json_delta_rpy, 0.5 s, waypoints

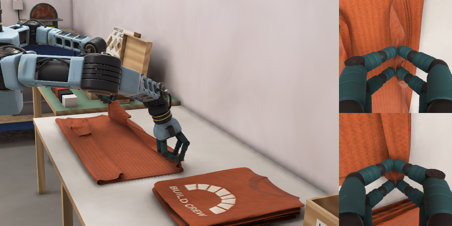R 569 -232 51, 37 0 -93, 93 0 37, 0, tips 19 -7 128, 19 3 126, -19 8 129, -19 -8 128. L 492 270 115, 25 0 -97, 97 0 25, 0, tips 19 10 128, 19 -5 127, -19 -7 128, -19 8 128. Base. Camera -11 -1506 599, 38 88 -28, 92 -39 3

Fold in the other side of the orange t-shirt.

{"right": {"position": {"x": -25.8, "y": 0.6, "z": -7.6}, "rotation": {"roll": -0.3, "pitch": -8.6, "yaw": 0.0}, "thumb": {"thumb_x": 0.0, "thumb_y": 16.3, "thumb_z": -9.2}, "index": {"index_x": 0.0, "index_y": -22.7, "index_z": -15.2}, "middle": {"middle_x": 0.0, "middle_y": -29.9, "middle_z": -20.1}, "ring": {"ring_x": 0.0, "ring_y": 28.9, "ring_z": -19.2}}, "left": {"position": {"x": -42.7, "y": 0.6, "z": -27.6}, "rotation": {"roll": 0.0, "pitch": -10.9, "yaw": 0.1}, "thumb": {"thumb_x": 0.0, "thumb_y": -18.2, "thumb_z": -9.6}, "index": {"index_x": 0.0, "index_y": 24.6, "index_z": -16.2}, "middle": {"middle_x": 0.0, "middle_y": 27.6, "middle_z": -18.1}, "ring": {"ring_x": 0.0, "ring_y": -28.3, "ring_z": -18.5}}, "base": {"forward": -0.2, "left": 0.0, "turn_left": 0.0}}
